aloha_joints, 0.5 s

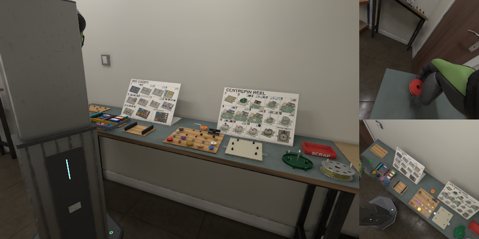R joints 34 2 38 -36 3, 651 -178 15, 0 1 -100, 100 -6 0, 48, tips 15 15 124, 24 78 126, 6 77 126, -10 40 66. Torso joints 845. Base. Camera -925 184 455, 64 -70 -32, -73 -68 3
[0.598, 0.031, 0.665, -0.621, 0.051, 0.50, 0.015, 0.015, 0.124, 0.024, 0.078, 0.126, 0.006, 0.077, 0.126, -0.010, 0.040, 0.066, 0.845, 0.000, 0.000, 0.000]

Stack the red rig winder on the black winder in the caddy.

[0.599, 0.030, 0.664, -0.622, 0.051, 0.29, 0.015, 0.024, 0.124, 0.023, 0.072, 0.125, 0.006, 0.070, 0.124, -0.010, 0.040, 0.066, 0.845, 0.000, 0.000, 0.000]
